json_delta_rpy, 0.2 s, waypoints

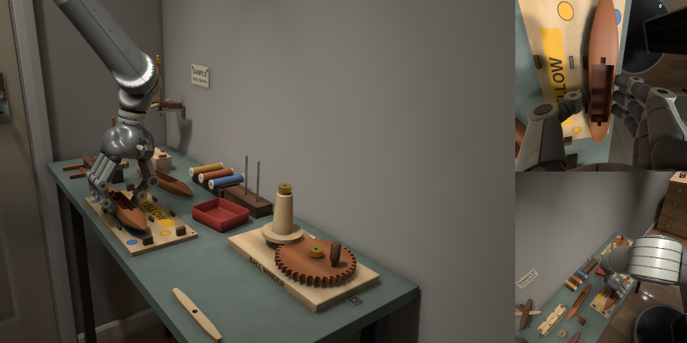R 469 -74 55, -18 9 -98, -88 44 20, 39, tips 0 -33 175, 30 30 178, 0 30 178, -30 30 178. Camera -192 -753 454, 84 43 -34, 46 -89 3

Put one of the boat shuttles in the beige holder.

{"arm": {"position": {"x": 0.4, "y": -0.5, "z": -7.5}, "rotation": {"roll": 0.0, "pitch": -0.1, "yaw": 0.0}, "grip": 0.16, "thumb": {"thumb_x": 0.0, "thumb_y": 11.0, "thumb_z": -3.0}, "index": {"index_x": 0.0, "index_y": -6.4, "index_z": -1.4}, "middle": {"middle_x": 0.0, "middle_y": -5.1, "middle_z": -1.2}, "ring": {"ring_x": 0.0, "ring_y": -5.2, "ring_z": -1.0}}}
